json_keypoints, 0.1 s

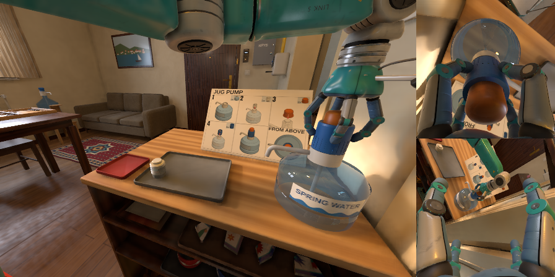R 252 -194 523, 63 60 -50, 73 -68 10, 126, tips 0 -73 123, 72 0 123, 0 72 123, -72 0 123. L 532 -2 192, 0 0 -100, -100 -5 0, 52, tips 0 33 123, 32 0 122, 0 -33 123, -33 0 123. Head 35 22. Camera 152 54 291, 76 54 -37, 58 -82 0
{"right": {"points": [177.2, -266.4, 582.9, 199.2, -144.8, 516.1, 305.5, -244.0, 530.2], "thumb": [0.0, -72.5, 123.2], "index": [72.4, 0.0, 123.3], "middle": [0.0, 72.4, 123.3], "ring": [-72.4, 0.0, 123.3]}, "left": {"points": [531.6, -2.6, 312.4, 495.5, -3.8, 192.4, 567.7, -0.3, 192.4], "thumb": [0.0, 32.8, 122.7], "index": [32.4, 0.0, 122.3], "middle": [0.0, -32.9, 122.7], "ring": [-33.4, 0.0, 122.9]}, "head": [0.616, 0.381]}

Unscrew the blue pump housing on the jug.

{"right": {"points": [177.5, -266.6, 582.9, 199.5, -144.9, 516.1, 305.8, -244.1, 530.1]}, "left": {"points": [533.1, -2.2, 312.6, 508.8, -17.1, 192.6, 558.3, 12.3, 192.7], "thumb": [0.0, 11.1, 114.3], "index": [3.9, 0.0, 110.2], "middle": [0.0, -4.1, 110.4], "ring": [-3.5, 0.0, 110.5]}}
